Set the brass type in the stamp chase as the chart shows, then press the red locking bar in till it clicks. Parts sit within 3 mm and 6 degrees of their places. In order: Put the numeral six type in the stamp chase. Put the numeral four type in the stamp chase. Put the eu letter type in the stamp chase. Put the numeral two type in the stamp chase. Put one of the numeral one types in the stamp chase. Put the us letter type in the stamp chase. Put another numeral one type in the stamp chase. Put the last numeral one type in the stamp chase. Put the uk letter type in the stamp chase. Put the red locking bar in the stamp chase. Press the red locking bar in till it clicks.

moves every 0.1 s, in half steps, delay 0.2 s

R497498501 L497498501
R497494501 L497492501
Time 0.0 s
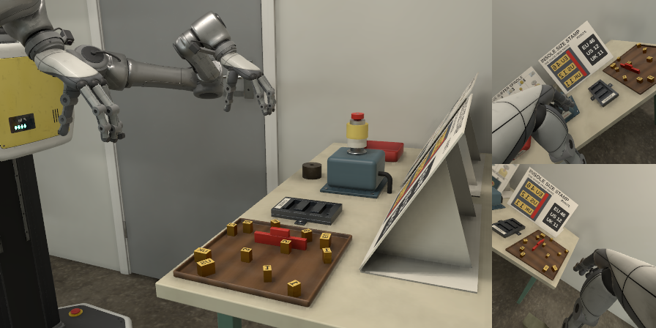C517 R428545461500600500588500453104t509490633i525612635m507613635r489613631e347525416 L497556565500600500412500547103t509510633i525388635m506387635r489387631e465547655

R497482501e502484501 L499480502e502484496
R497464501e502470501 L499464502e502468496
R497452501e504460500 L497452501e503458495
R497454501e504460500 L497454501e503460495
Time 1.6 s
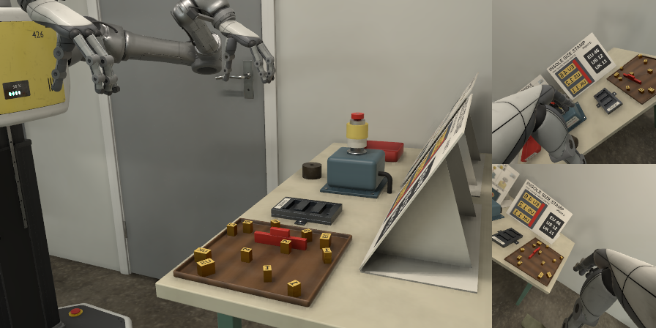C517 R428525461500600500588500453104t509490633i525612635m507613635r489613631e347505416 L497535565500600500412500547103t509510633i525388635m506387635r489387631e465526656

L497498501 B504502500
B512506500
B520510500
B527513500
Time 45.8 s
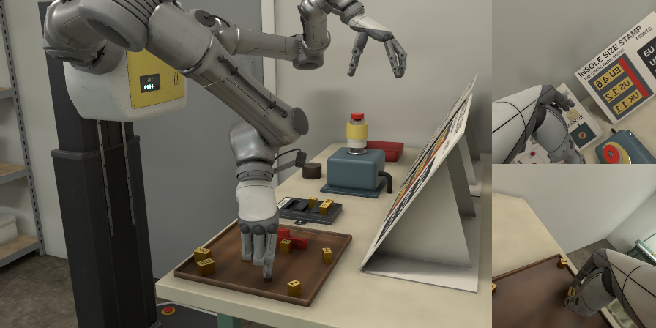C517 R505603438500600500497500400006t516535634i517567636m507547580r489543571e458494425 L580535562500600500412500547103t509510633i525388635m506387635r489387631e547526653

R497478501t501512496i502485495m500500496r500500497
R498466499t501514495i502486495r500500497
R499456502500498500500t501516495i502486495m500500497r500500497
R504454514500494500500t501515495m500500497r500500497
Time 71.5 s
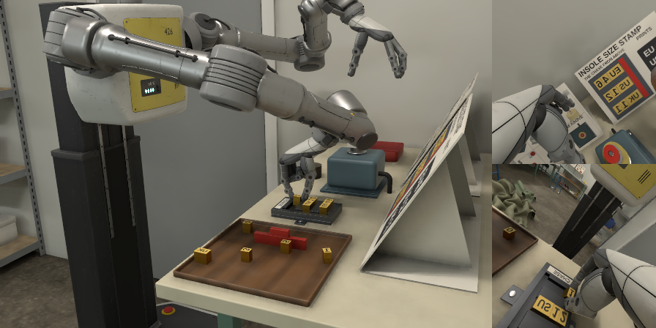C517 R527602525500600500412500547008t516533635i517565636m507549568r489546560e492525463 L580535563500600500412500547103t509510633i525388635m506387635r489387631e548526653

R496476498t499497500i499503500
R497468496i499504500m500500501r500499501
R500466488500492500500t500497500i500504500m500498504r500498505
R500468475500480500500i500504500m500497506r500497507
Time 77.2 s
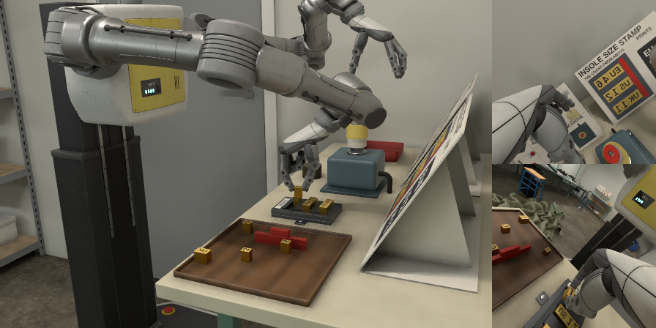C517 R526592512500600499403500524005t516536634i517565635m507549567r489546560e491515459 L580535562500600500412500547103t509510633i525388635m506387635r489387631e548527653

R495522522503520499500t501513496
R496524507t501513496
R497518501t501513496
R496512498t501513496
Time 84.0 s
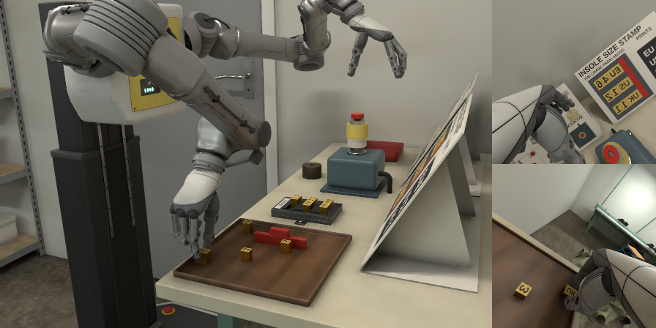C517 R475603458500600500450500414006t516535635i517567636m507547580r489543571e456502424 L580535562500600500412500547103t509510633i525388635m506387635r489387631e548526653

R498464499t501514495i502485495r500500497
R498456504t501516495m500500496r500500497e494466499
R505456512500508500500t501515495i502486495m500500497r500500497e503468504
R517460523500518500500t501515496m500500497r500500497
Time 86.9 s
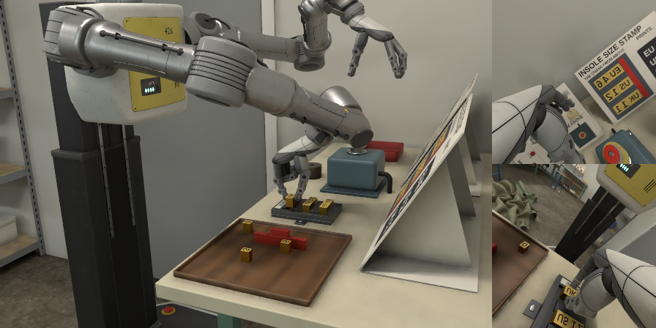C517 R522599516503600498412503548005t516536634i517564635m507548567r489546560e487520454 L580535562500600500412500547103t509510633i525388635m506387635r489387631e548526653

R496504500502500501500t500515495
R496502500503500504500t500515495
R499500502503500506500t500514495
R501502503504500509500t500514495
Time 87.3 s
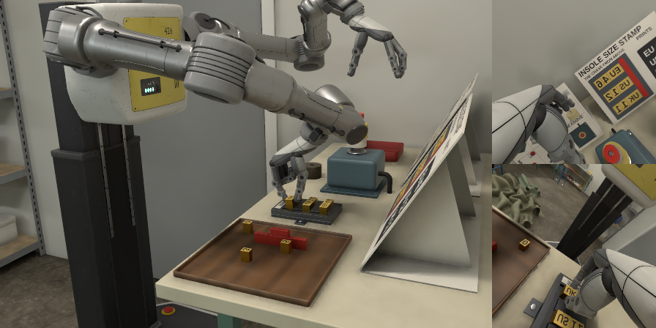C517 R522600516507600496412508548005t516536634i517564635m507548567r489546560e487520453 L580535563500600500412500547103t509510633i525388635m506387635r489387631e548526653

R505506503504500509500t500515495
R504506505503500506500t500515496
R501504503t500515496
Rt500515495
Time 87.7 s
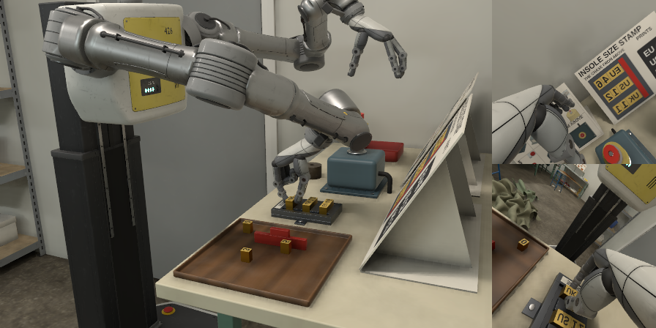C517 R522601517501600499412501548005t516536634i517564635m507548567r489546560e488523455 L580535562500600500412500547103t509510633i525388635m506387635r489387631e548526653

Rt500515495
Rt500515495
Rt500511497i502489497
Rt500504499i501496499
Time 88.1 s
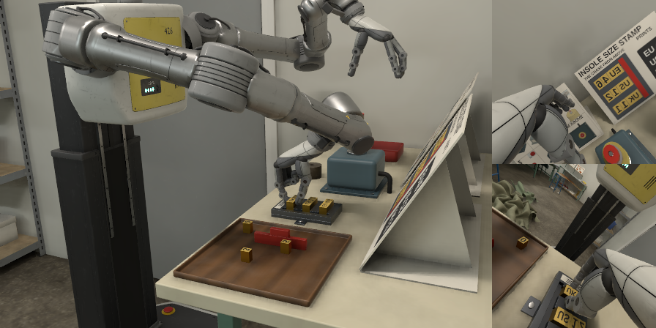C517 R523602517500600500412500548005t516536634i517564635m507548567r489546560e488523456 L580535562500600500412500547103t509510633i525388635m506387635r489387631e548526653

R498500499t500499500i500501500
hold
R497498501t500499500
R497490501t500499500i500501500
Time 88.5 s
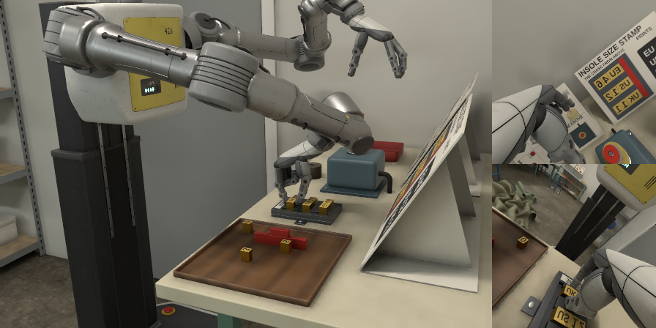C517 R523602517500600500412500548006t516535634i517566636m507548567r489546560e488524456 L580535562500600500412500547103t509510633i525388635m506387635r489387631e548526653

R498480499t500497500i500503500
R496472498i499503500
R495468497500496500500t500499500i499501500m500500502r500499503
R494468485500486500500t500501500m500499507r500498506
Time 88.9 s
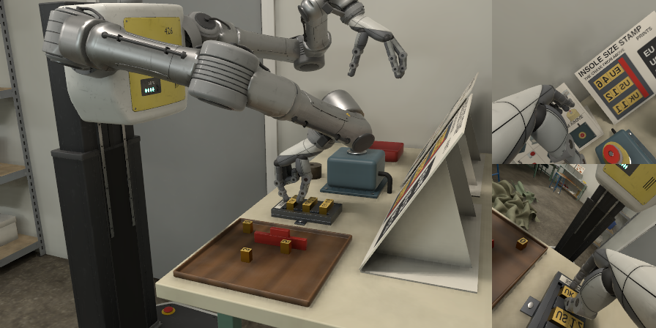C517 R523600517500600500412500548009t516533634i517567636m507548567r489546560e488522456 L580535563500600500412500547103t509510633i525388635m506387635r489387631e548526653

R492470473500474500500t500501500m499499505r500497507
R486480454500454500500m499498505r500499506
R480490437499434502500m500498504r500500505
R478496427499424502500m500499504
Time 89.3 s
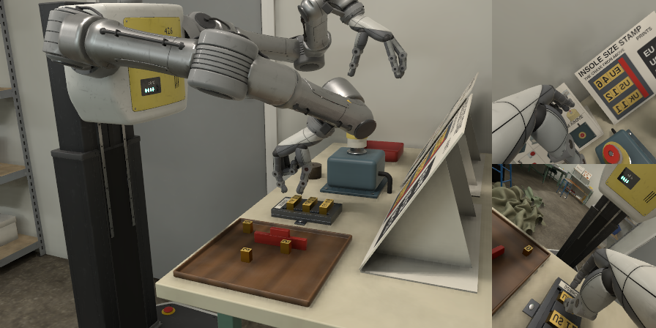C517 R522594514501600500408501538010t515532634i516569636m507547573r489544566e488517455 L580535563500600500412500547103t509510633i525388635m506387635r489387631e548526653

R477498421497418501500r500500502
R476498419497416501500m500500502
R478498420497416501500m500501502
R478498420497416501500
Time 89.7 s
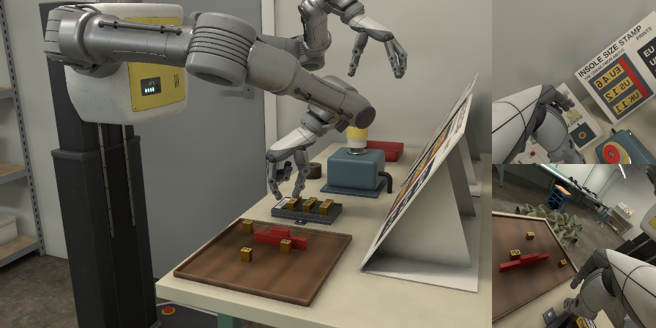C517 R518592499501600501401501484009t516532634i516569636m507545577r489544571e488511453 L580535562500600500412500547103t509510633i525388635m506387635r489387631e548526653

R477498421497420501500m500501502
R480500432497430501500e476456473
R484502446497442501500m500501501
R490500465497464501500
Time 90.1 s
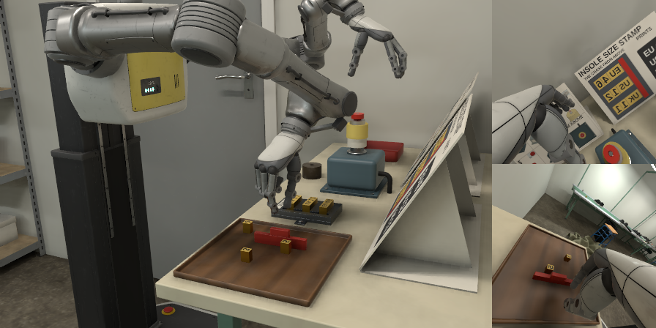C517 R513593480500600501434501425009t516532634i516569636m507546579r489544571e482499445 L580535562500600500412500547103t509510633i525388635m506387635r489387631e548527653

R493500483500482500500
R497502494
hold
hold
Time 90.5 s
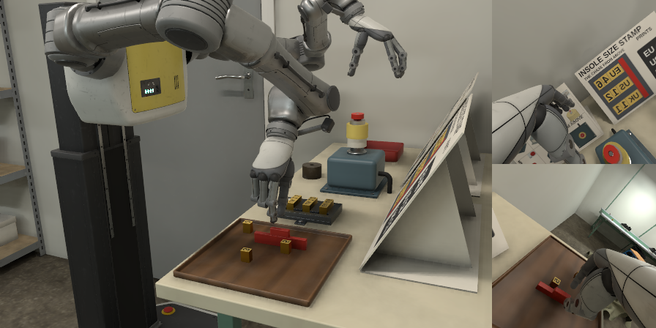C517 R512593474500600500454500411010t516532634i516569636m507547580r489544571e479496443 L580535563500600500412500547103t509510633i525388635m506387635r489387631e548527653

hold
R497506496t500501500
R499512493
R501520494
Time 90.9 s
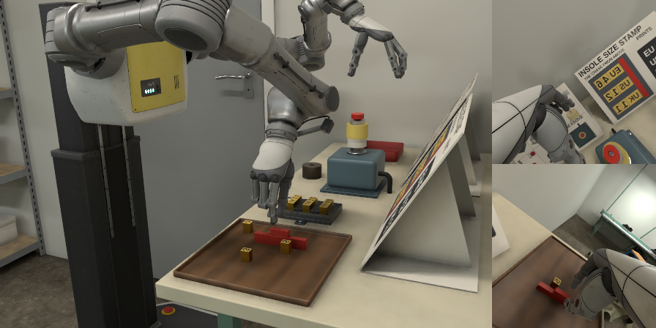C517 R512593473500600500454500411010t516532634i516569636m507547580r489544571e479496443 L580535563500600500412500547103t509510633i525388635m506387635r489387631e548527653

R500524496
R499522497
R498516499t500501500i500497500
R498508499t501505500i501494500
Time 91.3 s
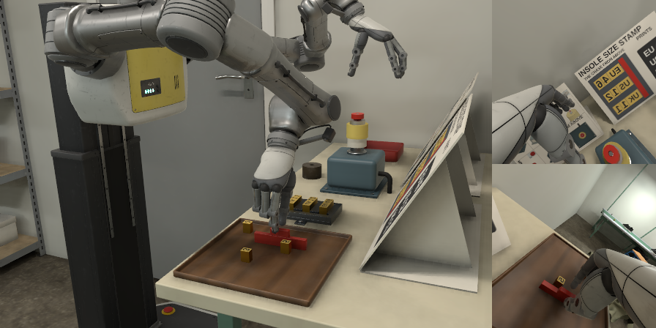C517 R512598472500600500454500411009t516533634i516569636m507547580r489544571e480499443 L580535562500600500412500547103t509510633i525388635m506387635r489387631e548527653

R498502499i501494500
Rt501504500i501494500
R496500500t501504500i501494500
Rt501504500i500498499
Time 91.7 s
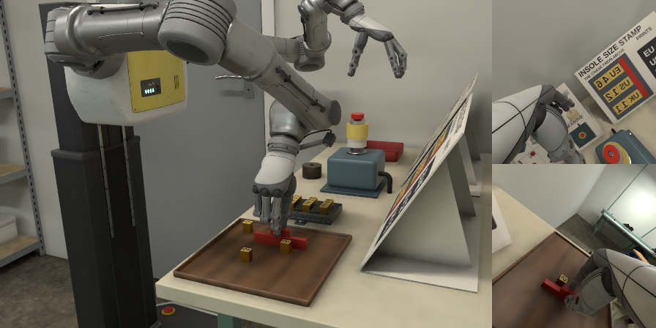C517 R512600472500600500454500411002t516537634i517563636m507547580r489544571e480501443 L580535562500600500412500547103t509510633i525388635m506387635r489387631e548527653

Rt500505498i501493497
Rt501511496i502487495m500500497r500500497
R498498499t501516494i503481493
R498490499t501516494i503483493m500500496r500500497
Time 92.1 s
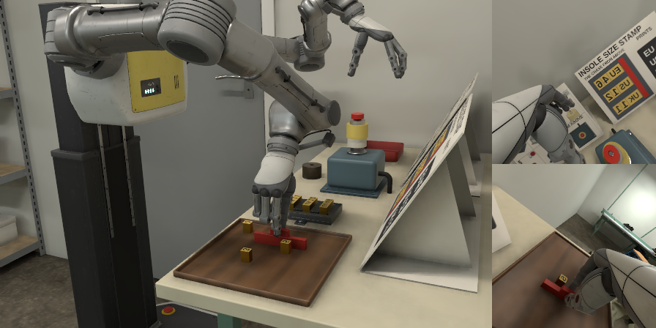C517 R512600472500600500454500411000t517539634i517561635m507547579r489544570e480501443 L580535562500600500412500547103t509510633i525388635m506387635r489387631e548527653

R497480501t501517494m500500497r500500497
R497470501t501516494m500500497r500500497
R497462501t501516494m500500497r500500497
R502460508t502516494m500500497r500501497
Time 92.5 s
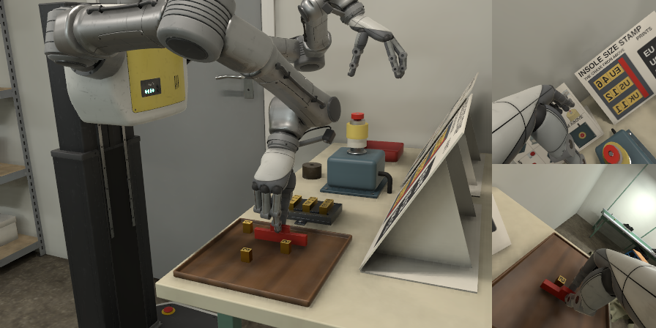C517 R512598472500600500454500411000t517539634i518560635m507547575r489544566e480500443 L580535562500600500412500547103t509510633i525388635m506387635r489387631e548527653

R509466521t502516495m500500497r500501497
R519478545t502516495m500500497r500501497
R527488567t502516495m500500497r500501498
R535496585500502500500t502517494m500501497r500501498
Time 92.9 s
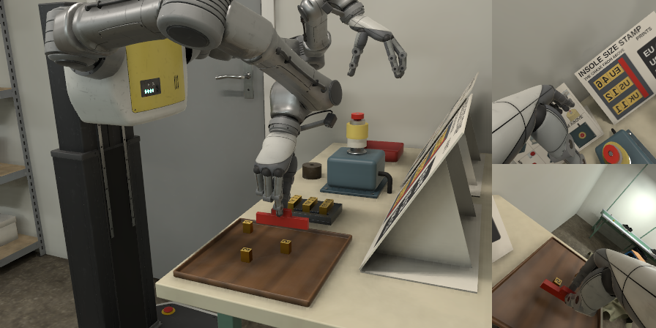C517 R514590476500600500454500411000t517539634i518560635m507547571r489545562e480495444 L580535562500600500412500547103t509510633i525388635m506387635r489387631e548527653

R538498594t502517494r500501499
R537500591500502500500t502517494
R534502584t502516494r500501500
R525506564t502517494i503484494
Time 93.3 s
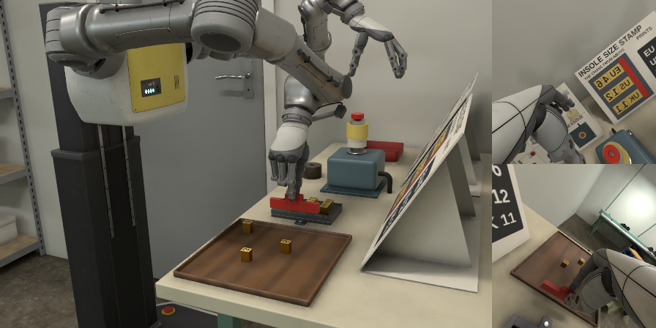C517 R522589495500600500453500412000t517539634i518560635m507548568r489546560e490498457 L580535563500600500412500547103t509510633i525388635m506387635r489387631e548527653

R515508540t502516494
R506508519t501516494
R499508506501500498500t501516494
R498506499t501515494i501483493
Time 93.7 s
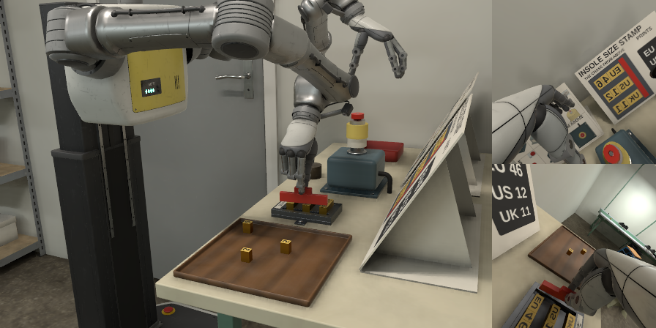C517 R528591507499600500453499412000t517540634i519560636m507548568r489547560e497502469 L580535563500600500412500547103t509510633i525388635m506387635r489387631e548527652

R498504499t501515495
Rt501516494
Rt502516495
Rt502516494
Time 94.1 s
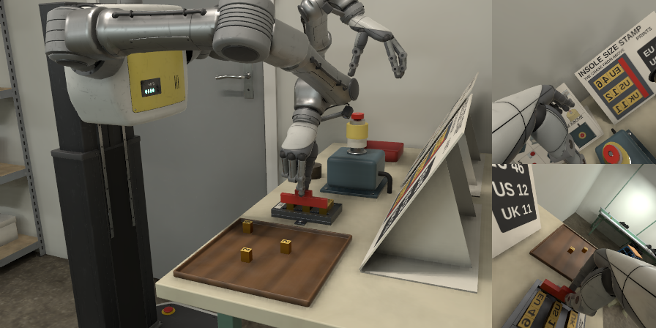C517 R528593507500600500453500412000t517540634i517560635m507548568r489547560e497503470 L580535562500600500412500547103t509510633i525388635m506387635r489387631e548527653

Rt502516494
Rt501516494
R499496497503500504500t501516494
R499496493508498511500t501516494
R501494489516496516500t501516494
R502492488523496517500t501516494
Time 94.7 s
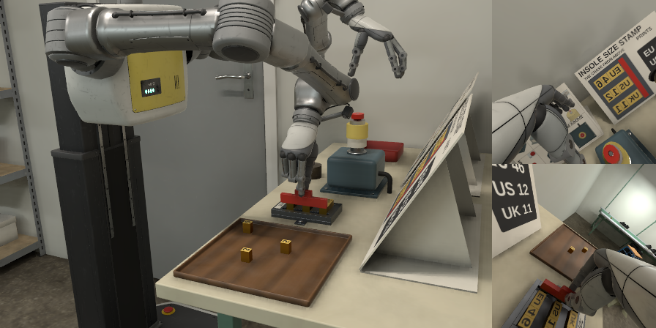C517 R528593507499600501453500412000t517540634i517560636m507548568r489547560e497504470 L580535563500600500412500547103t509510633i525388635m506387635r489387631e548527653

R501494489522496514500t501516494
R500500491516498509500t501516494
R500502500509498505500t501516494
R502504505t501516494
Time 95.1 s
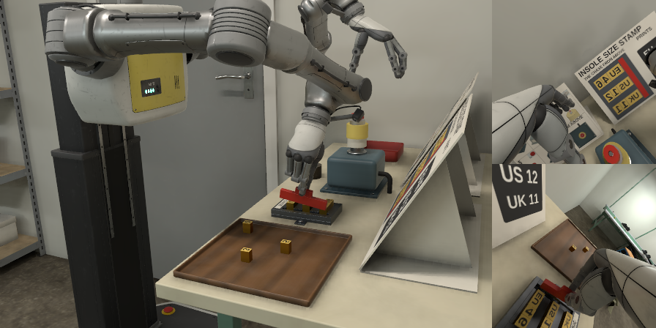C517 R529592505486598516455508411000t517540634i517560636m507548568r489547560e495506464 L580535562500600500412500547103t509510633i525388635m506387635r489387631e548527653

R500508504t501515494
R497512501t501515494
R495508497497504501500t501516495
R496502495496508500500t501516495
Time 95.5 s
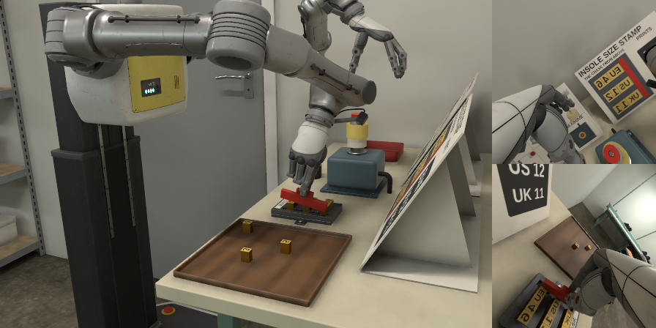C517 R529593506484597518455509411000t517540634i517560636m507548568r489547560e495507465 L580535563500600500412500547103t509510633i525388635m506387635r489387631e548527653

R501502498491506500500t501516495
R505504503487502500500t501516494
R504504505484500496500t501516494
R502504505482498490500t501516494
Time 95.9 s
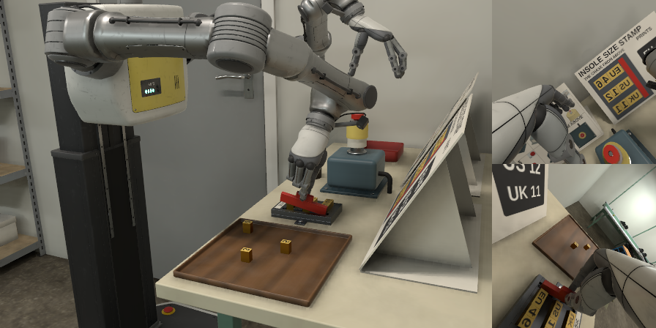C517 R529595506484598515452506412000t517539634i517560635m507548568r489547560e496508467 L580535562500600500412500547103t509510633i525388635m506387635r489387631e548527653

R495504504486498488500t501516494
R494506503489500487500t501516494
R494506503489500487500t501516494
R493506505491500488500t501516494
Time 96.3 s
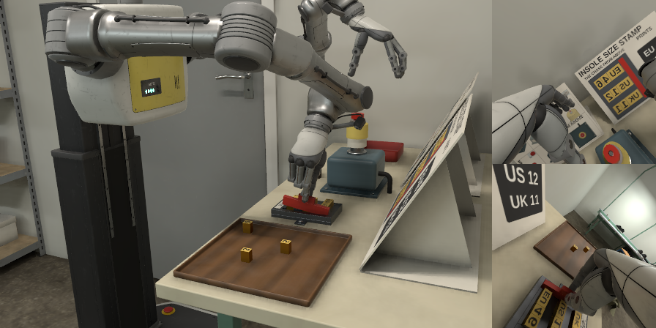C517 R530596507489599504453498412000t517540634i517560636m507548568r489547560e498508472 L580535563500600500412500547103t509510633i525388635m506387635r489387631e548527653

R493508505493500492500t501516494
R494508503496500495500t501515494
R496504500499500497500t501515494
Rt501516495
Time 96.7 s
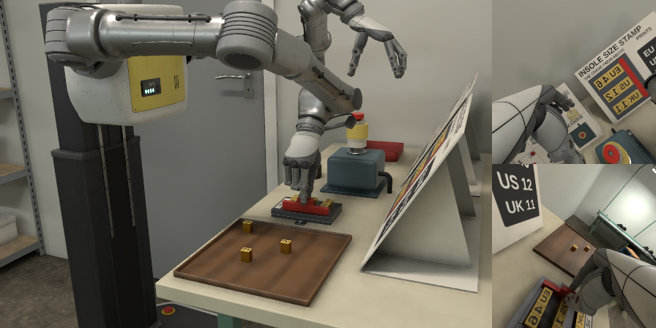C517 R529598507498600497452496412000t517540634i517560636m507548568r489547560e499508474 L580535563500600500412500547103t509510633i525388635m506387635r489387631e548527653

Rt501516495
Rt501516495
Rt500512496i502487495
R497496501t500504499i501495499
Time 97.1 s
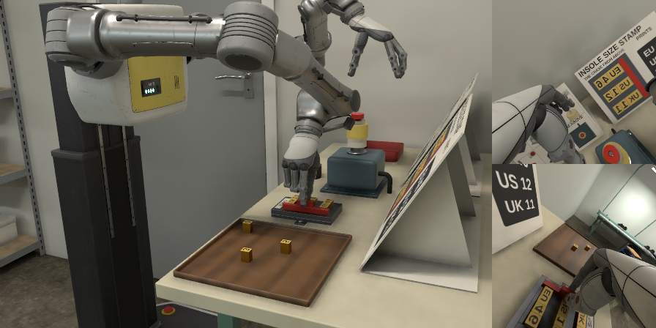C517 R529599507499600496452496412000t517540634i517560635m507548568r489547560e499508474 L580535562500600500412500547103t509510633i525388635m506387635r489387631e548527653

Rt500499500i500501500
hold
R496496498
R497490501t500500499i500501500
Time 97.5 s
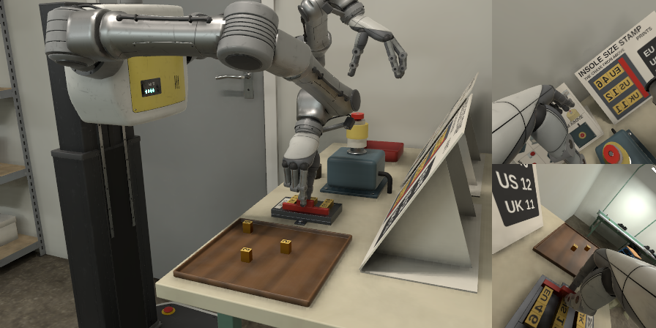C517 R529599508499600496452496412000t517538634i517561636m507548568r489547560e499508474 L580535562500600500412500547103t509510633i525388635m506387635r489387631e548527653

R499482502t500497500i500503500
R502482508i499504499
R506486515m500500502r500499502
R507492515i499502500m500497504r500498506
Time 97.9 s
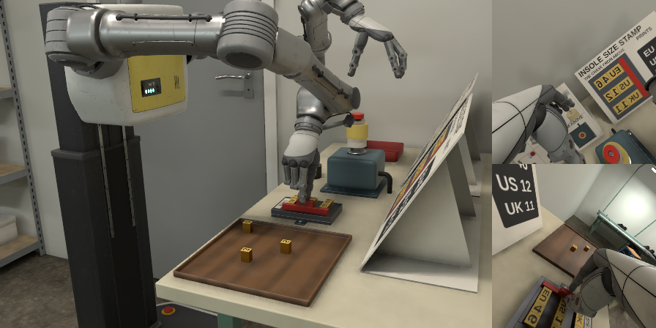C517 R529597508499600496452496412003t516537634i517563636m507548568r489547560e499506474 L580535562500600500412500547103t509510633i525388635m506387635r489387631e548527653

R505498512m500499507r500497507
R502504505m500500504r500498507
R499506502m499500503r500499505
R498510499m499500502
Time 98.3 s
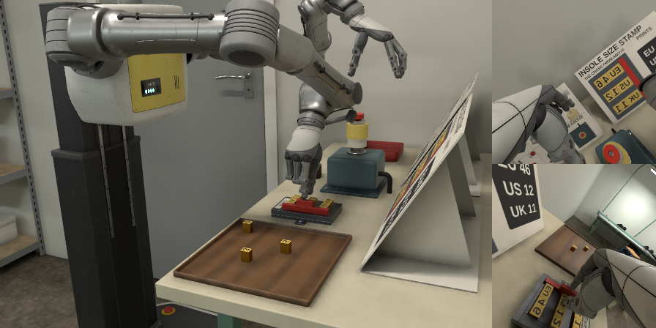C517 R531595511499600496452496412006t516535634i517567635m507546572r489544566e500506477 L580535563500600500412500547103t509510633i525388635m506387635r489387631e548527653

R497514501m500500502
R497516501i500501500m500500502
R498518499m500500502
Rm500500502
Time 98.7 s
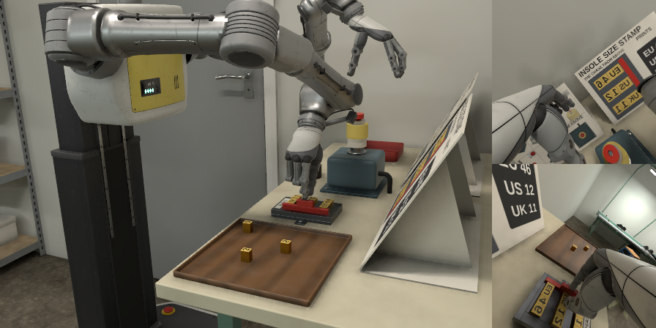C517 R531596511499600495452495412006t516535634i517566635m507547576r489543571e500507478 L580535563500600500412500547103t509510633i525388635m506387635r489387631e548527653

Ri500500501m500500502
R498508499m500501502
R498500499
R497496496i500501501
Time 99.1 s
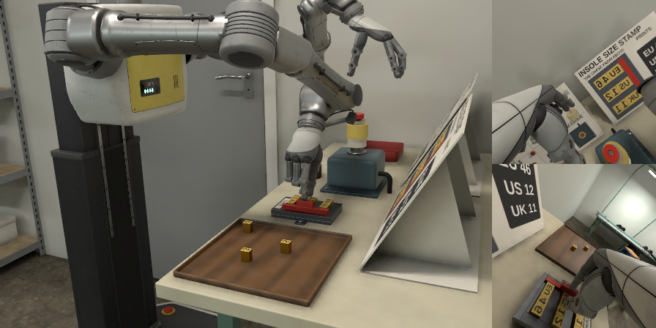C517 R531596511499600495452495412006t516535634i517566635m507546578r489543571e500507478 L580535563500600500412500547103t509510633i525388635m506387635r489387631e548527652

R493494492
R487494486
R485498482
R490506485i500499499m500500501
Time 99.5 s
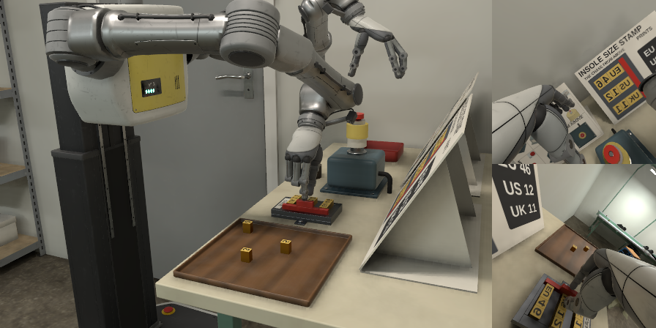C517 R531595510499600496452496412007t516535634i517567636m507547579r489543571e500506477 L580535562500600500412500547103t509510633i525388635m506387635r489387631e548527652

R495512493
R496512498
R498510499t500501500i500499500r500500501
R498506499t501504500i500496500
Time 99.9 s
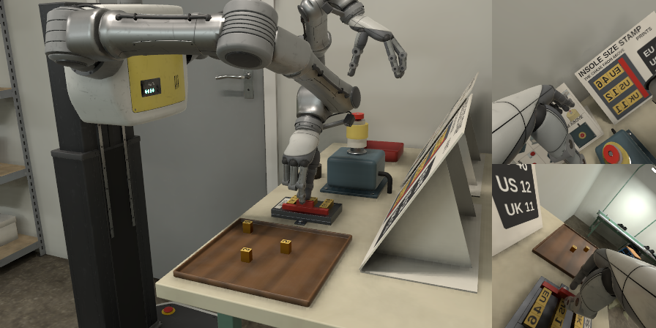C517 R529598508499600496452496412006t516535634i517566635m507547580r489543571e499507474 L580535562500600500412500547103t509510633i525388635m506387635r489387631e548527653

hold
R496500500t500504500i500496500
Rt501504500i501496500
Rt500499500i501495500
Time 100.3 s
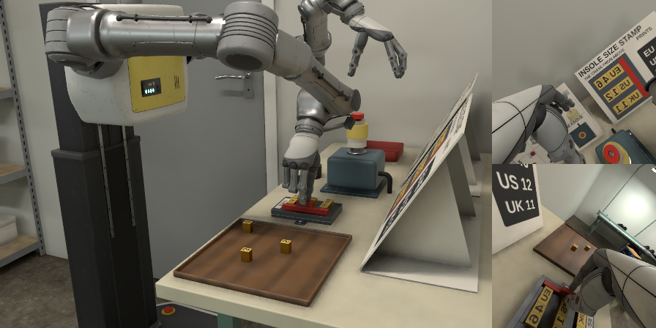C517 R529599508499600496452496412001t516538634i517563635m507547580r489543572e499508474 L580535563500600500412500547103t509510633i525388635m506387635r489387631e548527653

Rt500503499i500497499m500500499r500500499
R498496499t501508497i501493497m500500497r500500497
R498494499t501512496i502490495m500500496
Rt501511496i502490496r500500497
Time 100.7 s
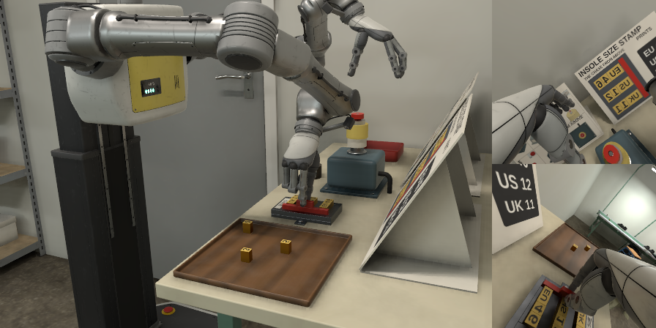C517 R529599508499600496452496412000t516538634i517561636m507547580r489543571e499508474 L580535562500600500412500547103t509510633i525388635m506387635r489387631e548527653

Rt501511497m500500497r500500497
Rt501511497m500500497r500500497
Rt501511497m500500497r500500497
Rt501508498i501492498
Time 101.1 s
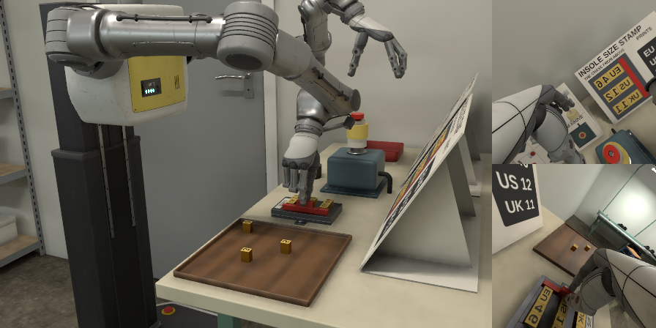C517 R529598508499600496452496412000t517539634i518561635m507548575r489544567e499508474 L580535562500600500412500547103t509510633i525388635m506387635r489387631e548527653

R498498499t500503499i500497499m500500501r500500501
R498500499t500499500i500500499m500500502
Ri500501500
R498496499t500499500i500501500
R497484501i500501500
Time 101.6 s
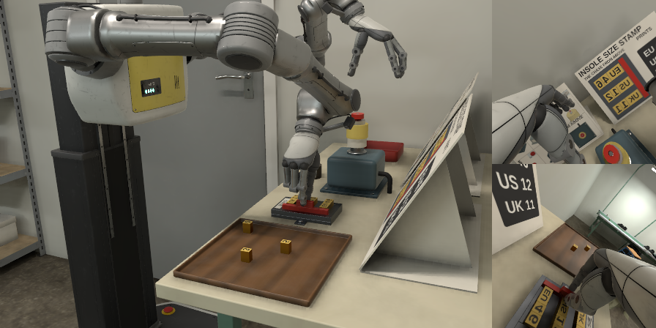C517 R529598508499600496452496412000t517538634i517562635m507548575r489543566e499508474 L580535563500600500412500547103t509510633i525388635m506387635r489387631e548527653

R496470500
R494448503t500496500i500504500r500500501e501460503
R493428508t499492500i499508500m500500502r500500503e502432513
R491414516t498489500i499511501m500499503r500500504e498420512
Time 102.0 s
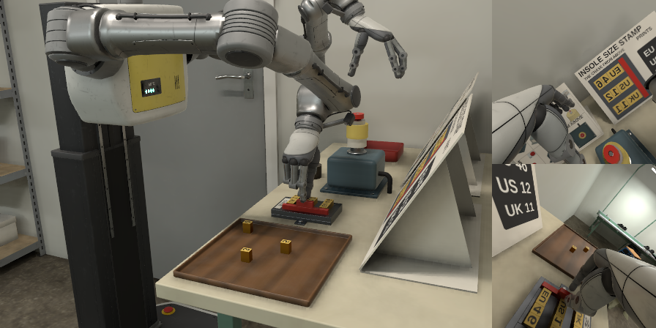C517 R529594508499600496452496412002t516537634i517563635m507548575r489544566e499502474 L580535562500600500412500547103t509510633i525388635m506387635r489387631e548527653

R489408521t498489500i499512501m500499504e496414520
R488412523m499500502r500500502e492422519
R489422521i500504500m499500502e491432520
R490440515e492444523
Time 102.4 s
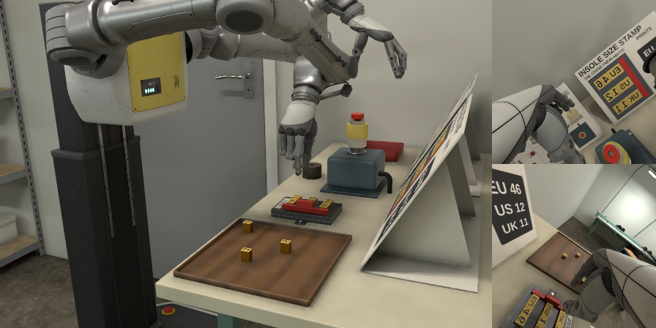C517 R528578511499600496453496412018t515526634i517574636m507547579r489543570e498488476 L580535563500600500412500547103t509510633i525388635m506387635r489387631e548526653

R492460510e495464518
R494480506
R497492501
R498498499
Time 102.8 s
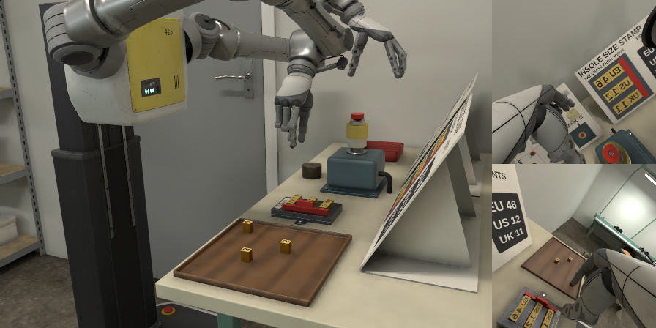C517 R526564515499600496452496412024t514523634i517578636m506547580r489543571e496475480 L580535563500600500412500547103t509510633i525388635m506387635r489387631e548527652

hold
hold
hold
hold
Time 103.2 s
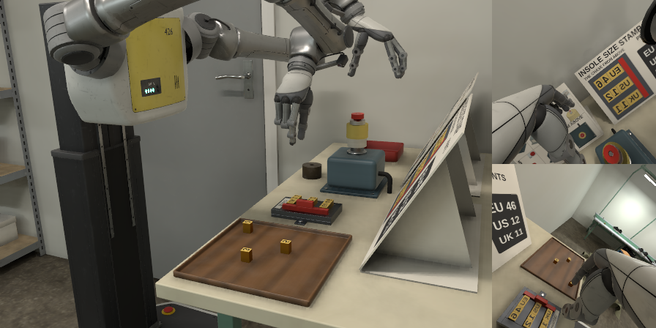C517 R526564515499600496452496412024t514523634i517578636m506547580r489543571e496474480 L580535562500600500412500547103t509510633i525388635m506387635r489387631e548527652

hold
hold
hold
hold
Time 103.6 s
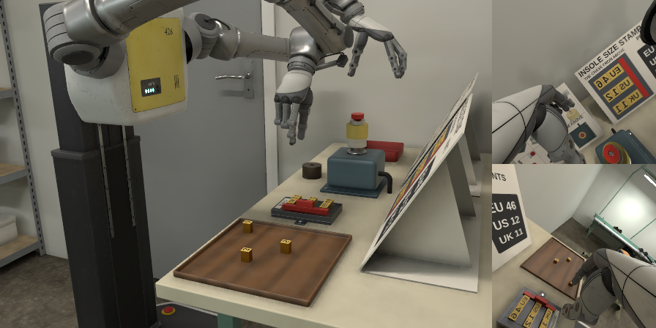C517 R526564515499600496452496412024t514523634i517578636m506547580r489543571e496474480 L580535563500600500412500547103t509510633i525388635m506387635r489387631e548527653

hold
hold
hold
hold
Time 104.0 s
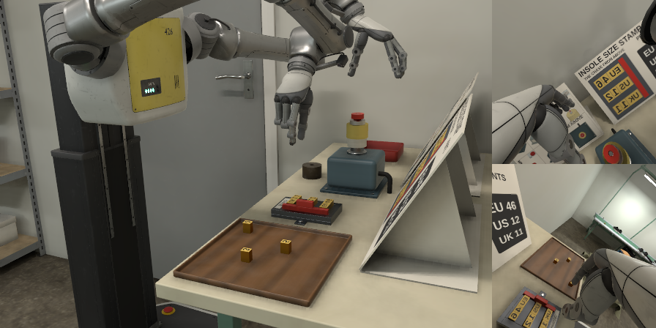C517 R526564515499600496452496412024t514523634i517578636m506547580r489543571e496474480 L580535562500600500412500547103t509510633i525388635m506387635r489387631e548527653

done
